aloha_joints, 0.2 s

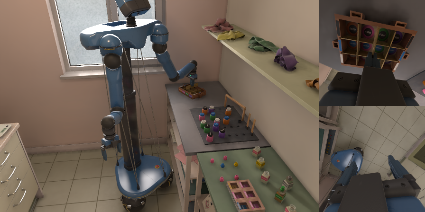R joints 45 1 116 0 -113 -45, 336 -470 992, 5 -5 -100, 0 -100 5, 94. L joints 95 26 75 0 -101 -18, 32 722 953, 0 0 -100, 97 -22 0, 3. Torso joints 800. Base. Camera 1309 -1026 1947, -61 61 -50, 71 70 -2
[1.665, 0.447, 1.312, 0.000, -1.761, -0.319, 0.03, 0.785, 0.025, 2.021, 0.002, -1.976, -0.784, 1.00, 0.800, 0.000, 0.000, 0.000]

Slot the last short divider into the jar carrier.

[1.663, 0.445, 1.315, 0.000, -1.762, -0.318, 0.00, 0.785, 0.025, 2.021, 0.002, -1.976, -0.784, 1.00, 0.800, 0.000, 0.000, 0.000]
